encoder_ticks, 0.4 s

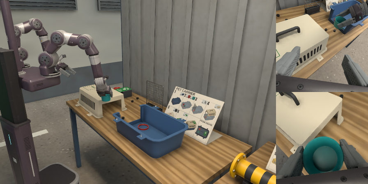R joints 55 34 52 85 84 45 14, 378 -376 216, 60 37 -71, 50 -86 -2, 77. L joints -15 -4 65 112 124 51 11, 333 -36 341, 32 -76 -57, -90 -42 6, 94. Torso joints 885. Base. Camera -716 -1461 780, 77 55 -33, 58 -81 0
2679,2435,2642,3013,3007,2561,2208,77,1874,1997,2793,3321,3455,2630,2179,94,885,0,0,2048

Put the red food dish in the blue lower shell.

2677,2438,2640,3011,3007,2561,2211,68,1874,2001,2792,3318,3454,2628,2181,94,885,58,-23,2011
